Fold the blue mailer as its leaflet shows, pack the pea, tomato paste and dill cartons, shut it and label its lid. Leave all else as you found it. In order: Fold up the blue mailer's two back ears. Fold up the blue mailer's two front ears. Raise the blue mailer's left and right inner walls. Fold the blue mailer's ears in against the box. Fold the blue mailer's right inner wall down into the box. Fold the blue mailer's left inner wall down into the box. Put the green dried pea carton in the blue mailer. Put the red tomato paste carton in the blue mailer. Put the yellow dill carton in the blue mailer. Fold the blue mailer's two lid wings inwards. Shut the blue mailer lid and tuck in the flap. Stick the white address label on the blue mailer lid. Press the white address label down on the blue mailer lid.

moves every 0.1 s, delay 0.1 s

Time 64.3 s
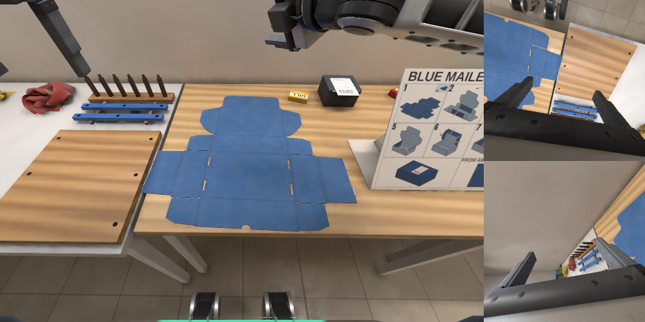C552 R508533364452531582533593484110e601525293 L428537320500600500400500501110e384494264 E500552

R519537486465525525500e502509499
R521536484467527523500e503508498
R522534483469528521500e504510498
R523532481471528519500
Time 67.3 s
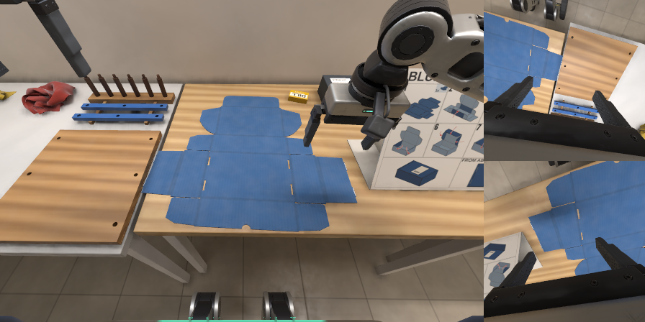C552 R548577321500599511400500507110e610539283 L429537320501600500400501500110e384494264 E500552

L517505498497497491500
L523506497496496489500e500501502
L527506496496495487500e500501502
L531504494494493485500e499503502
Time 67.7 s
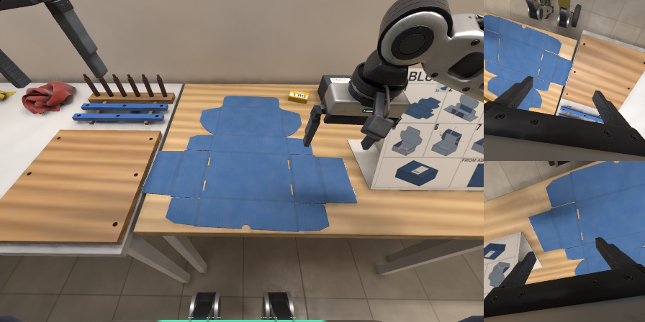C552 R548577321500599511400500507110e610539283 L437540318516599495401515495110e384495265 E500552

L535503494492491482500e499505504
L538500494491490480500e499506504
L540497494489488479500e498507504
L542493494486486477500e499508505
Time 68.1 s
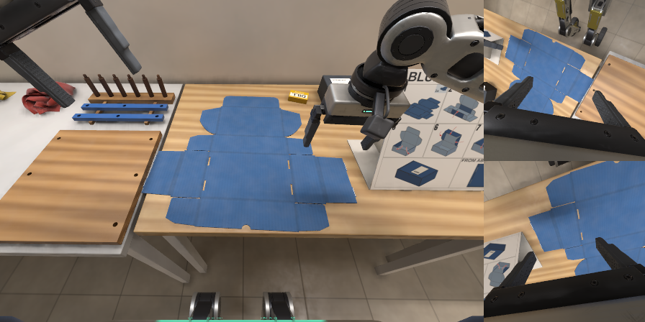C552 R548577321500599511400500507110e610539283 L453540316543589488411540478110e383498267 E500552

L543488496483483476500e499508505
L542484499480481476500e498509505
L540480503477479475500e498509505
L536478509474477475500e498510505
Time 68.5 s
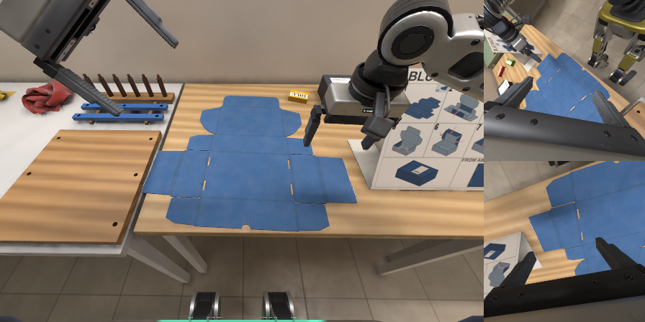C552 R548577321500599511400500507110e610539283 L471535314575564482439556444110e383501270 E500552

L531476516470475476500e498511505
L526476522467474476500e498511505
L519479529463473476500e498512505
L511485537459471478500e498513505
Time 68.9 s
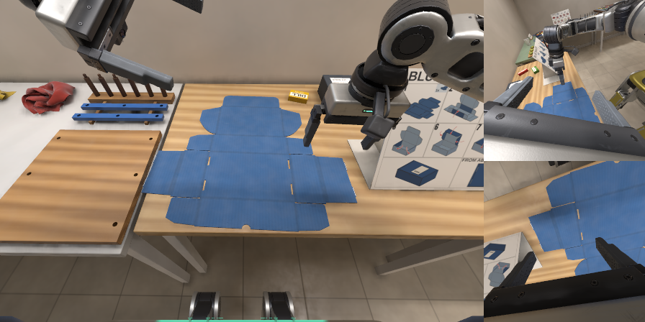C552 R548577321500599511400500507110e610539283 L484524322596526494485533407110e383505272 E500552

L505493544454469479500e499513506
L501501548449469479500
L498510549447470481500
L496516545447471482500
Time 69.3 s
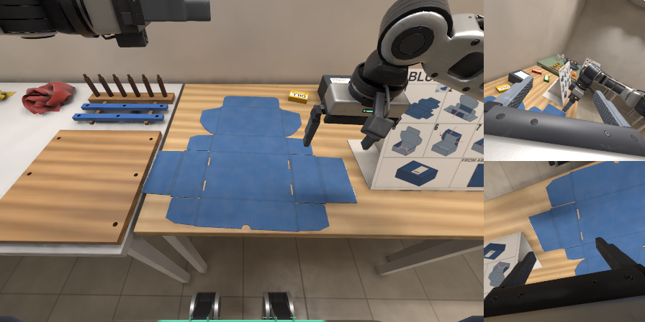C552 R548577321500599511400500507110e610539283 L486524344594505534532451419110e383510276 E500552

L496519539449472482500
L495522532452473482500
L493525527454473481500e505515512
L491529521455473480500e507512512
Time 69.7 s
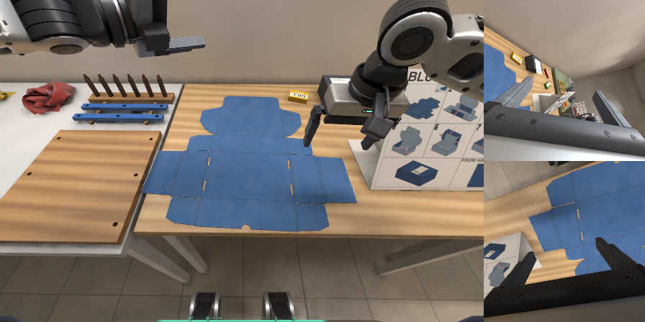C552 R548577321500599511400500507110e610539283 L485532357579516560534408481110e385515281 E500552

L490531515456472480500e505511510
L489535507457472481500e506512510
L488536501459471482500e507512510
L488536495460470484500e507512510
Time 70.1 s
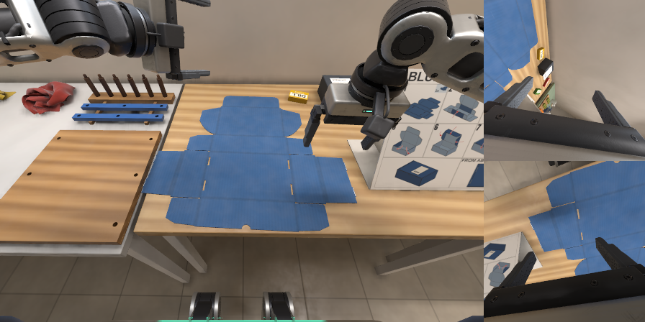C552 R548577321500599511400500507110e610539283 L480546363558541570498414551110e388520285 E500552

L488535489463470485500e507512509
L488533485466470487500e506513508
L488531481468471489500e506511507
L488527479471471492500e506512507
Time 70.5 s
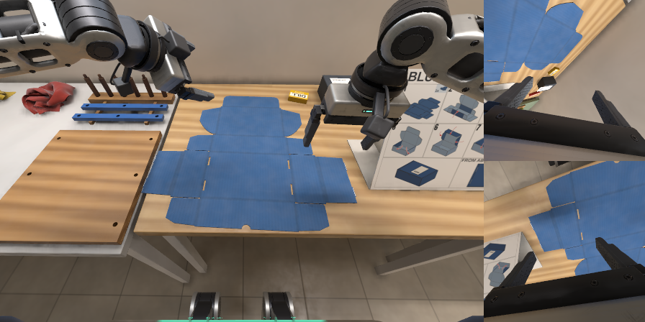C552 R548577321500599511400500507110e610539283 L475561357539568562453456577110e390526288 E500552

L488523477473472494500e507511507
L488520476475473495500e505510506
L488517475478474497500e506510505
L489514475480476499500e506512505
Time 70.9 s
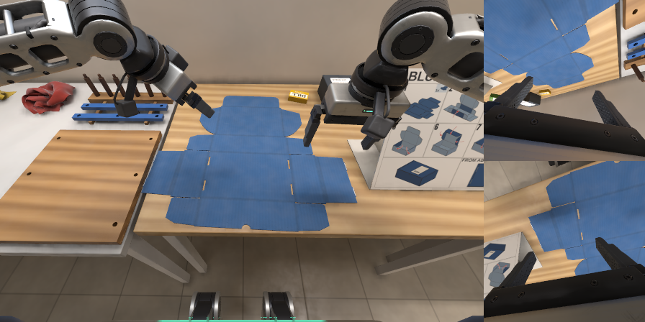C552 R548577321500599511400500507110e610539283 L470571347523586545421490560110e393530291 E500552

L490511476483478500500e505511504
L490509478485480501500e504509503
L490507479486483502500e503508502
L491505481488485503500e504506503
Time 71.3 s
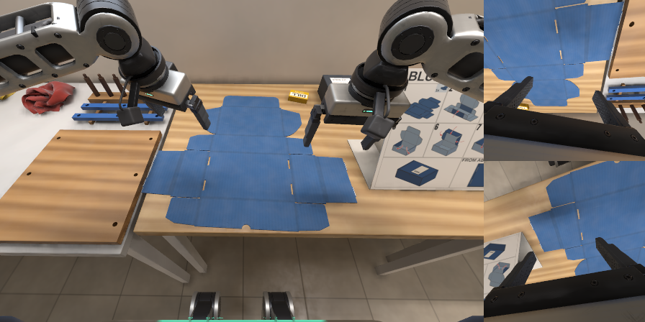C552 R548577321500599511400500507110e610539283 L465575337511596527405502533110e394535292 E500552

L492504483490486503500e503507502
L493503486492488502500e502505501
L495502489494491502500e502504501
L495502491495494502500e502504501
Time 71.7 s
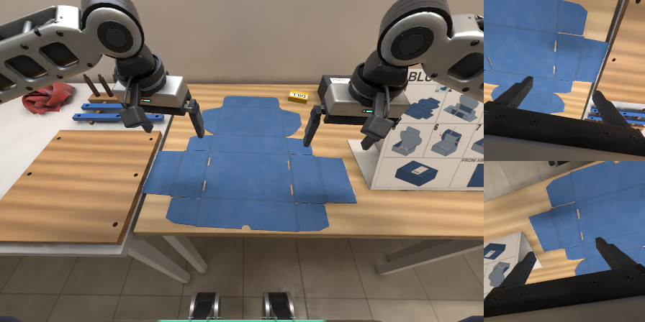C552 R548577321500599511400500507110e610539283 L462577330504599515401502513110e395537293 E500552

L497500494496496502500e501502501
L498500497498497501500e502502501
hold
hold
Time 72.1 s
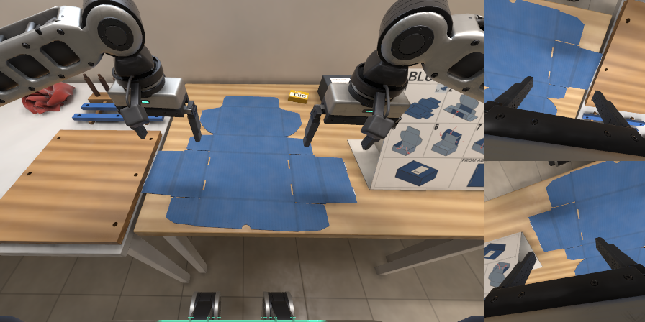C552 R548577321500599511400500507110e610539283 L460577328501599510400500507110e396538293 E500552

hold
R501509510499500500460 L499509510499500499460
R503519521498500501460 L498519521498500499460
R504529531497499502460 L497528530497500499460
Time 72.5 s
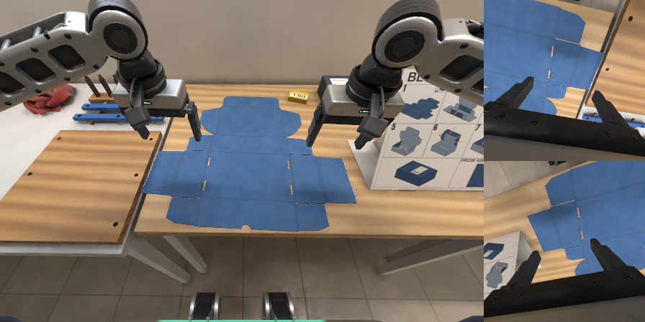C552 R548581326500600509400499507070e609541284 L460581332502600509400501507077e397540293 E500552

R505533536497499502470 L497532535498500498463
R505535539498499502500 L497535537498500498500
R505536539498499502500 L496536539497500498500
R505536539497499502500 L496535539497500498500
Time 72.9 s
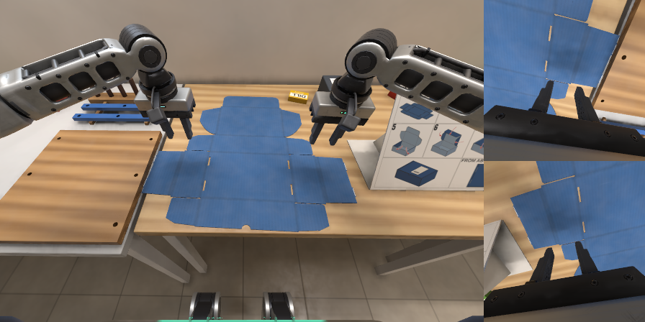C552 R551596342496600504400496506040e603547288 L459596348504600504400504507040e404546297 E500552

R505534539497499502500 L496534537497500498500
R505529533498500502500 L497529532498500498500
R504522525499500502500 L498523525
R502512513 L499512514500500499500
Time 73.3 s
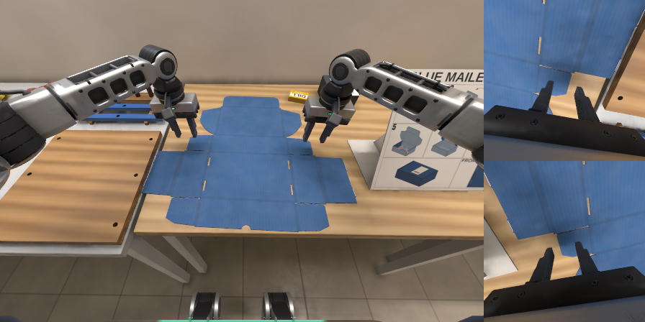C552 R553609356493600500400493506040e594551294 L457609361507600500400507506040e414550301 E500552

R500504504
hold
L500500500
R500503500 L500504500
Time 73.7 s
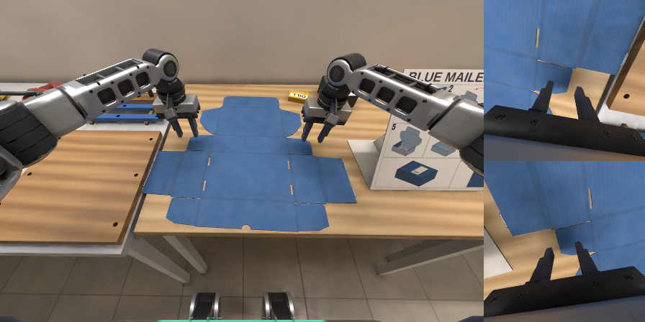C552 R553610357493600500400493505040e593552295 L457610363507600500400507507040e415550302 E500552

R500520499 L500520499
R500535498 L502534498e506512499
R496526499 L505527499
R492508501 L508509500
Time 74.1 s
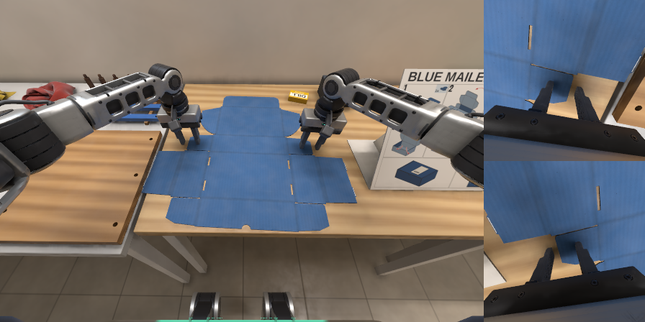C552 R553619357493600500400493506040e591556294 L458619362507600500400507506040e417554301 E500552

R490503501 L510503500
R491503501 L511503499
R497502500 L513502499
R503501499 L513501499
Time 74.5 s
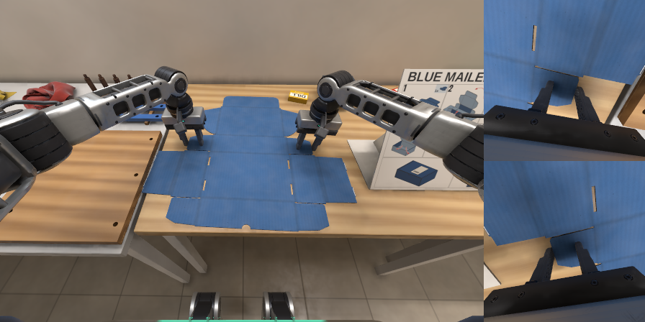C552 R551619357494600501400494506041e590556295 L460619362506600500400506506040e419554302 E500552

R506501499 L516501499
R506501500 L515500499
R503498500 L513497499
R499494500e503494501 L510493499
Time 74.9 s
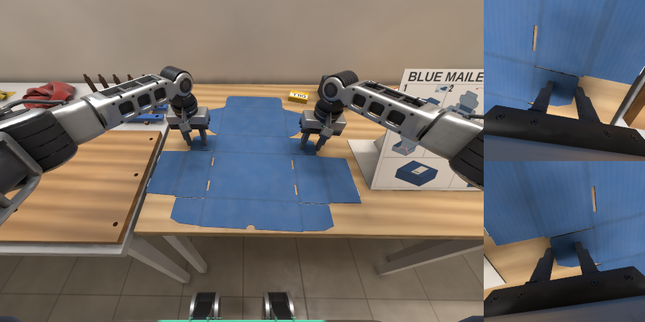C552 R554619357494600500400494506041e592555294 L464619362506600500400506506040e421554303 E500552

R495488500 L507488500
R492484500 L507485499
R491481500 L509482499
R488480501 L512480499
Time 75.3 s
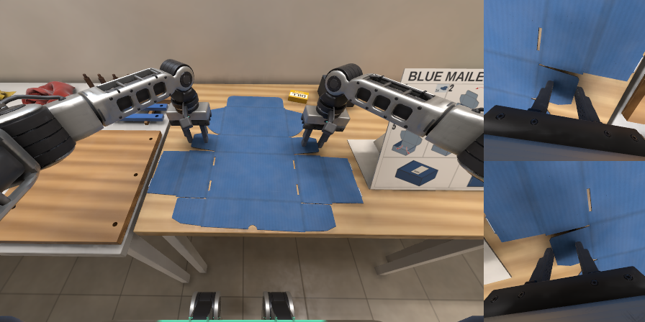C552 R554613357495600500400495506041e593552294 L465613362506600500400506506041e420552303 E500552

R484478501 L516478499
R483481501 L517480499
R494494500 L506494500
R507510499 L492511501
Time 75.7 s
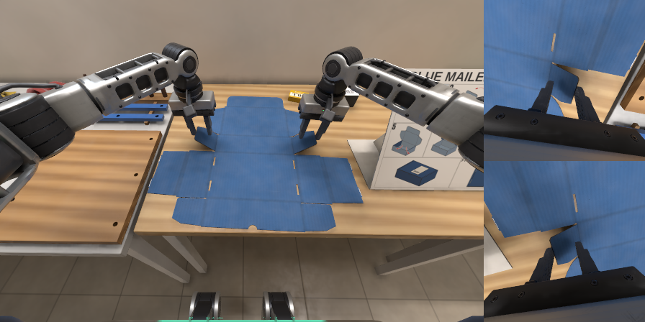C552 R550606357494600501400494506040e592550296 L468606362506600500400506506040e422549305 E500552

R515523499 L485523501
R514526500 L486526501e494508495
R506520500 L495519500
R496509500 L504509500
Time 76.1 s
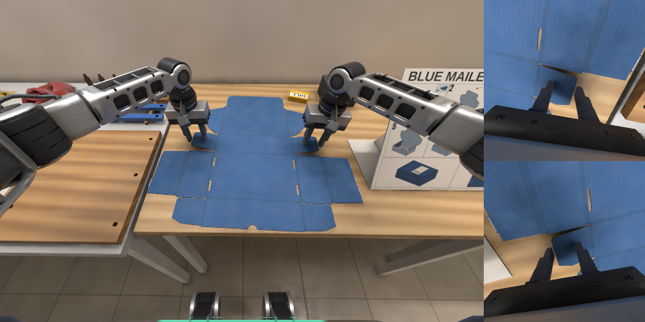C552 R555616356493600500400493506040e593554293 L464616362507600500400507506040e420553303 E500552

R491496500 L509496499
R491485501 L509485500
R486479501 L514479499500500500500
R482478501 L517479499
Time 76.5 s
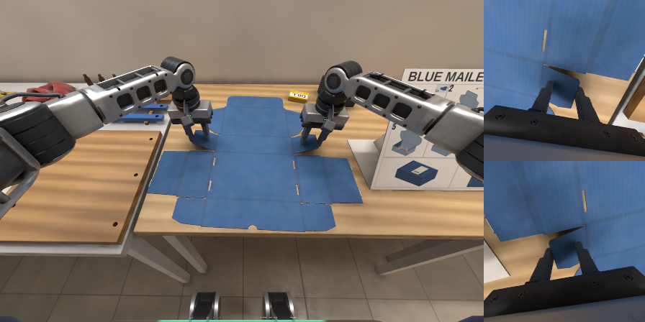C552 R551611357494600501400494506041e592552295 L467611362506600500400506506040e421551304 E500552

R479480501 L521480499
R476483501 L523483499
R475486501 L525486498
R474490501e486494509 L526490498500500499500
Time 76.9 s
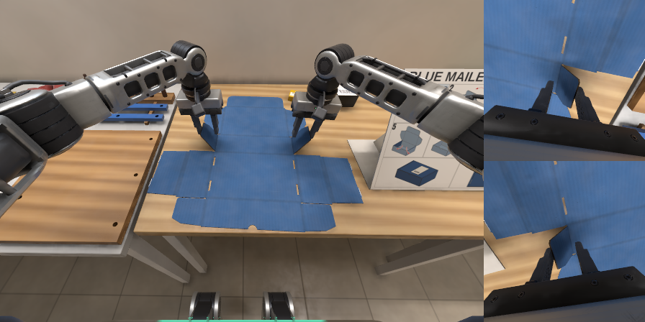C552 R542604357493600500400493506040e587550298 L477604361507600500400507506040e427548306 E500552

R473495502500500504500e487498507 L528494499500500496500
R472499502500500508500e490502504 L528499499500500492500
R473506501501500510500 L527505498499500490500
R475511501501500511500 L524511498499500489500
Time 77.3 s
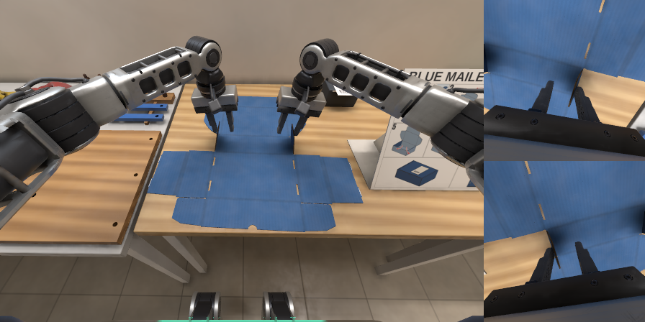C552 R530604358484599501401484505040e583551300 L488603360516599499402516506040e432549307 E500552

R479516501500500512500 L521516499500500488500
R483519501501500512500 L517520500500500488500
R487520501501500511500 L513520500499500489500
R492519500500500509500 L509519499499500491500
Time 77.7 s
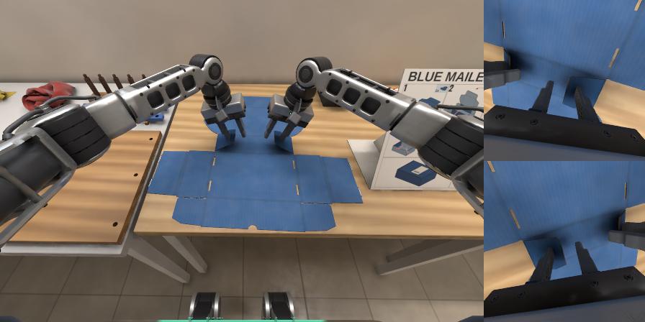C552 R522611358467594502406467505040e582557298 L496611360533594498406533506040e433556305 E500552

R496512500500500505500 L504512500500500495500
R499503500500500501500 L500503500
R505488500500500495500 L495488500501500506500e497488504
R511477499500500488500 L488477501501500512500
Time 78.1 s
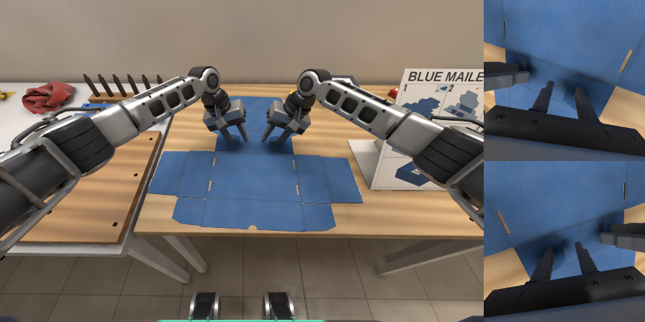C552 R522612358466594502406466505040e582558298 L497612360534594498406534506040e433556304 E500552

R521476499500500484500 L480476502501500515500
R527482499499500482500 L473482501500500517500
R532489499498500482500 L468489501500500519500
R531492498499500483500 L468492501501500518500
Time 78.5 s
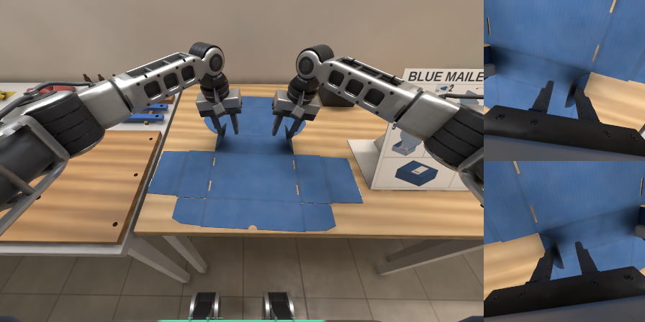C552 R533604358491600501401491505040e582550301 L486604360510600499401510506040e432548307 E500552

R521481495499500489500 L479481498501500511500
R509469490e510484500 L491469492
R506478476e522492491 L492479477
R509497462e530502483 L487497463e463503490
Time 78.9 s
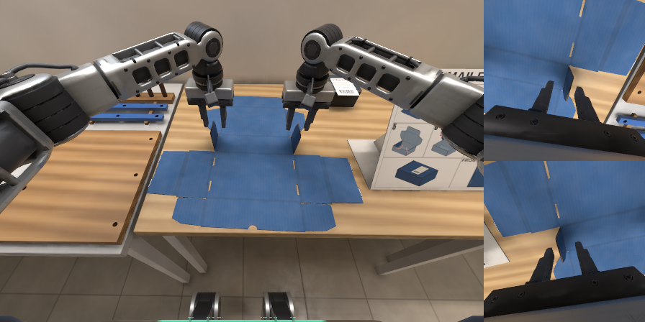C552 R539595352500600500400500505040e588545299 L479595356500600501400500506040e426544307 E500552

R511509457500500501500e533507478 L484509458499500499500e460508485
R512513457500500502500 L483513458499500498500
R513514457 L483515458499500498500
R513515458499500502500 L482514459499500498500
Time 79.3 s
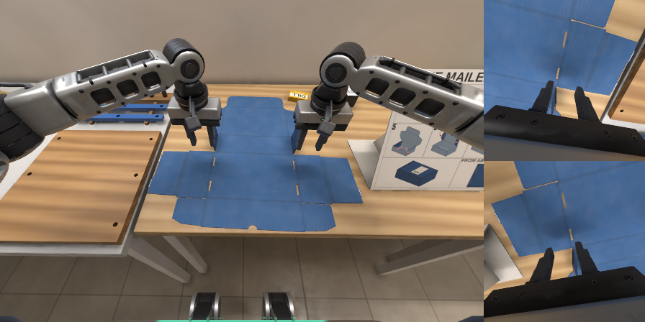C552 R545600331499600501400499505040e602549289 L470600336502600501400502506040e409548299 E500552

R513514458499500503500 L482514459499500498500
R514514458 L483515459499500498500
R514514458500500502500 L483514459499500498500
R513514459500500502500 L482513461499500498500
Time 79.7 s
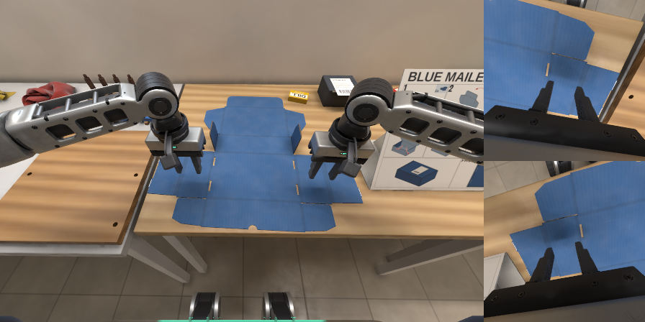C552 R550606315495600501400495505040e613550275 L463606320505600500400505506040e396552289 E500552

R511511465500500502500 L485512467500500498500
R508508474 L489509474e482498482
R504505486 L494505486499500499500
R502502495
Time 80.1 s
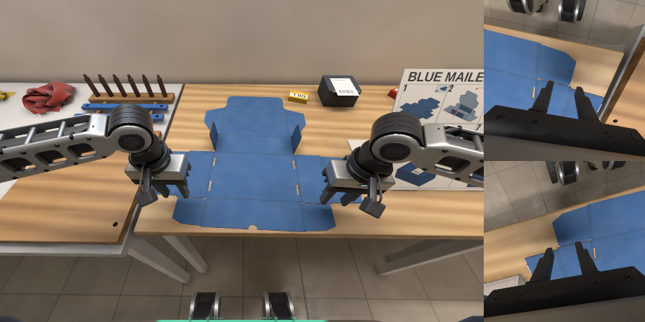C552 R554609303494600501400494505040e619549266 L458609309507600500400507506040e388552281 E500552

L500500500
hold
R499503501 L500503500
R499520501 L499521500
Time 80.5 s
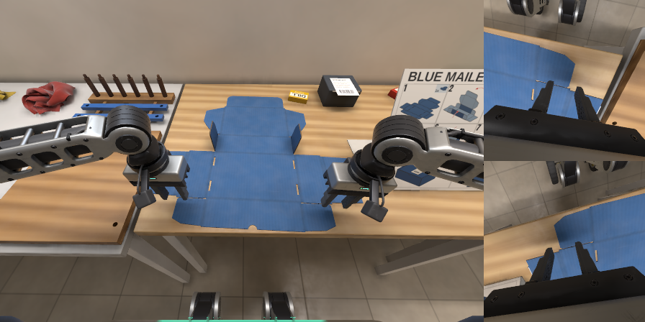C552 R554610303494600501400494505040e619549266 L458610309507600500400507506040e388552281 E500552

R499536501e496510502 L500536499
R495527501 L504527499
R491509501 L508509500
R490503501 L510503500
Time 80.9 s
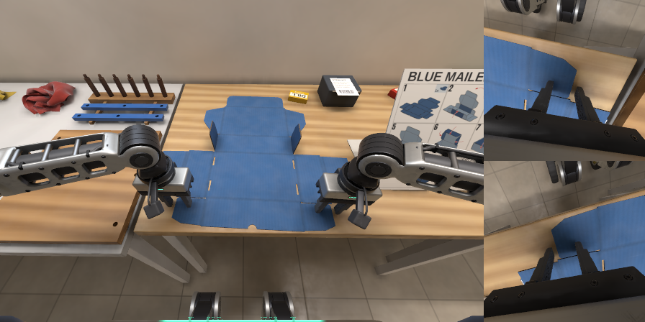C552 R552619304494600501400494505040e617553268 L459619309506600500400506506041e390556281 E500552

R492502500 L510502500
R494499500 L508498500
R496494500 L507494500
R495488500 L507488500
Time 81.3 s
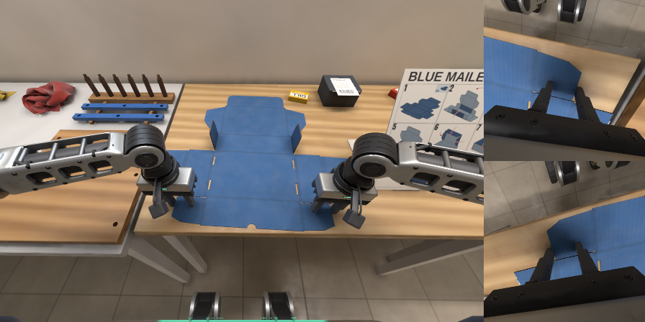C552 R551618304495600500400495506041e616553269 L460618308505600499400506506041e391556282 E500552

R493484500 L507484499
R491482500500499502500 L509482499
R489480500 L512480499
R485479500 L516479499
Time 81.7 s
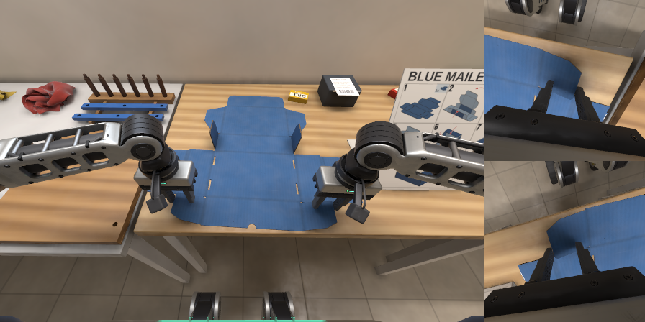C552 R549611304495600500400495506041e616551270 L462611309505600499400505506041e392554284 E500552

R484481501 L517481499
R494494500 L506494499
R508510499 L492511500
R515522499 L485523501
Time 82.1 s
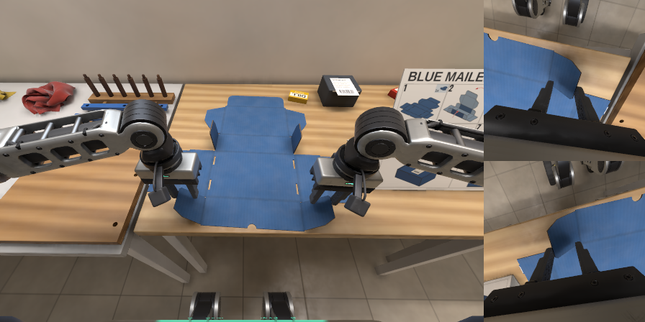C552 R548609304494600500400494505040e616551271 L463609308506600499400506506040e392554284 E500552

R515527499 L486526501
R506520500 L494520500
R495508501 L505509499
R491495501 L509495500e505498507
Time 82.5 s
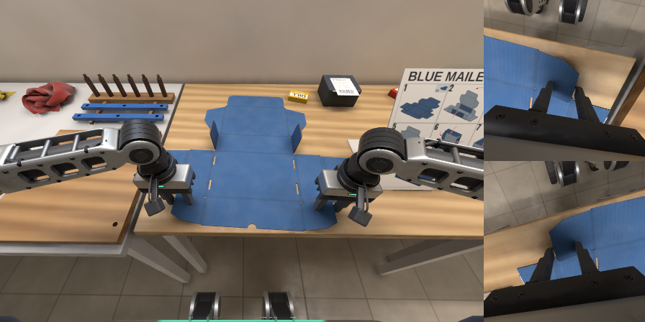C552 R551617304493600500400493505040e616553268 L461617308507600499400507506040e391557281 E500552

R491486500 L509485500e505494509
R486480500 L514480499e507494511
R482479500 L518479499
R479481501 L521481499
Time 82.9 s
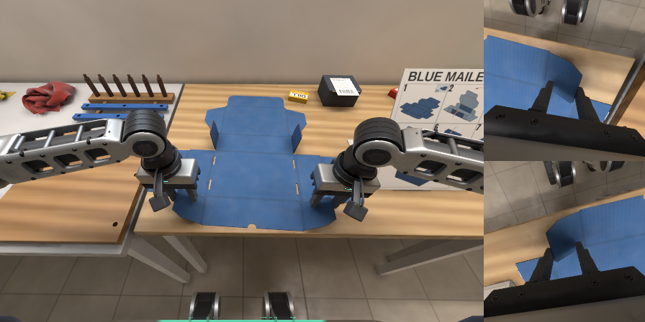C552 R546609304494600500400494505041e614552273 L466609308507600499400507506040e394554286 E500552

R477483501 L522483499
R475486501 L525486499
R474489501500500501500 L526490499
R473494502500500504500e486504515 L527495498500500496500
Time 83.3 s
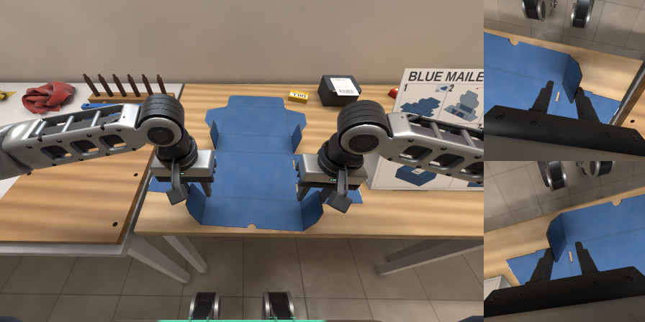C552 R536603304493600500400493505040e607554281 L476603308507600499400507506040e402554293 E500552

R472499502501500508500e490504509 L528499498500500492500
R473506501501500510500 L527505499500500490500
R476511501500500511500 L524510499500500489500
R479515501500500512500 L521515499500500488500
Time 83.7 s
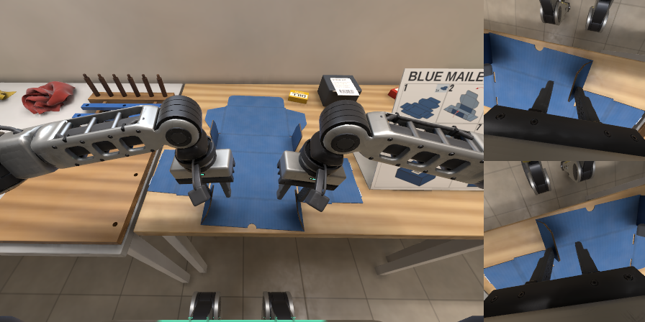C552 R524605305480598501402480505040e604557283 L488605307520598499402520506040e406558294 E500552

R482519501501500512500 L518519499499500488500
R487521500501500511500 L513521500499500489500
R492519500501500509500 L508519500500500491500
R496512500500500505500 L504512500500500495500
